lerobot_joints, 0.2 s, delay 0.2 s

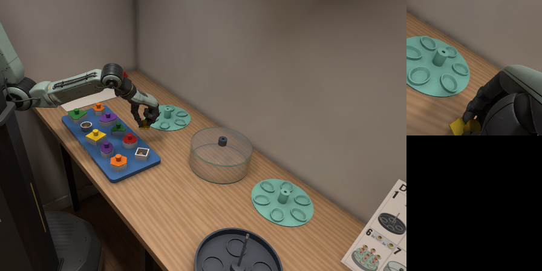R joints 95 7 106 18 -80 -27, 113 -520 101, 1 0 -100, 40 -91 1, 11, tips 20 38 148, 30 68 150, 8 68 150, -14 52 68. Torso joints 774. Base. Camera -962 -575 812, 80 -15 -58, -11 -99 10
{"j1.pos": 95.1, "j2.pos": 7.2, "j3.pos": 106.2, "j4.pos": 17.7, "j5.pos": -80.3, "j6.pos": -26.5, "grip.pos": 10, "thumb_x.pos": 19.6, "thumb_y.pos": 37.7, "thumb_z.pos": 148.2, "index_x.pos": 30.4, "index_y.pos": 67.5, "index_z.pos": 150.0, "middle_x.pos": 7.6, "middle_y.pos": 68.1, "middle_z.pos": 149.6, "ring_x.pos": -13.6, "ring_y.pos": 52.0, "ring_z.pos": 67.7, "t1.pos": 773.6, "forward.pos": 0.0, "left.pos": 0.0, "turn_left.pos": 0.0}

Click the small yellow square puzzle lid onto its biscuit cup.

{"j1.pos": 106.7, "j2.pos": 8.6, "j3.pos": 104.4, "j4.pos": 20.8, "j5.pos": -82.4, "j6.pos": -32.9, "grip.pos": 0, "thumb_x.pos": 19.6, "thumb_y.pos": 50.7, "thumb_z.pos": 144.2, "index_x.pos": 29.7, "index_y.pos": 61.8, "index_z.pos": 148.5, "middle_x.pos": 7.3, "middle_y.pos": 61.2, "middle_z.pos": 146.7, "ring_x.pos": -13.6, "ring_y.pos": 52.1, "ring_z.pos": 67.8, "t1.pos": 773.6, "forward.pos": -0.1, "left.pos": 0.0, "turn_left.pos": 0.0}
